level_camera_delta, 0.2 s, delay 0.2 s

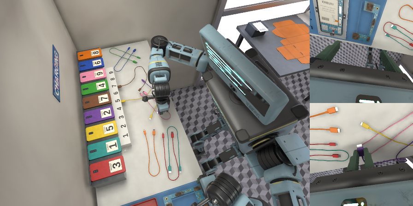R 33 915 513, 0 100 -1, -27 1 96, 15. L 190 764 58, 0 100 -1, -27 1 96, 110. Base. Camera 1857, 0 85 53, 100 0 0

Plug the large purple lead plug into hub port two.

R435505448500500500485 L499500500 B500500500
